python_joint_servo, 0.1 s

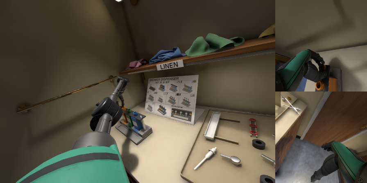R joints 36 55 -10 144 47 -101 47, 448 -217 93, 0 0 -100, 100 1 0, 96, tips 15 -12 123, 21 106 124, 4 106 125, -13 107 122, -28 104 102. L joints 111 79 -66 27 29 -97 77, 277 860 148, 2 -1 -100, 74 -67 2, 23, tips 15 -26 124, 24 -64 126, 6 -65 125, -10 -40 66, -21 -39 60. Torso joints 124. Base. Head 67 9. Camera 175 85 441, 32 91 -27, 88 -39 -27
right.servo_j([0.636, 0.957, -0.175, 2.511, 0.819, -1.756, 0.816])
right.gripper.move(0.096)
right.move_thumb(0.015, -0.012, 0.123)
right.move_index(0.021, 0.106, 0.124)
right.move_middle(0.004, 0.106, 0.125)
right.move_ring(-0.013, 0.107, 0.122)
right.move_little(-0.028, 0.104, 0.102)
left.servo_j([1.943, 1.375, -1.155, 0.471, 0.508, -1.685, 1.349])
left.gripper.move(0.023)
left.move_thumb(0.015, -0.026, 0.124)
left.move_index(0.024, -0.064, 0.126)
left.move_middle(0.006, -0.065, 0.125)
left.move_ring(-0.010, -0.040, 0.066)
left.move_little(-0.021, -0.039, 0.060)
torso.move(0.124)
base.move(0.000, 0.000, 0.000)
head.move(1.169, 0.166)

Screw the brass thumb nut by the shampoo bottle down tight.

right.servo_j([0.637, 0.957, -0.176, 2.509, 0.820, -1.756, 0.815])
left.servo_j([1.909, 1.401, -1.155, 0.519, 0.540, -1.691, 1.353])
left.gripper.move(0.006)
left.move_thumb(0.016, -0.038, 0.121)
left.move_index(0.023, -0.059, 0.124)
left.move_middle(0.006, -0.062, 0.123)
left.move_ring(-0.010, -0.040, 0.063)
left.move_little(-0.021, -0.039, 0.058)
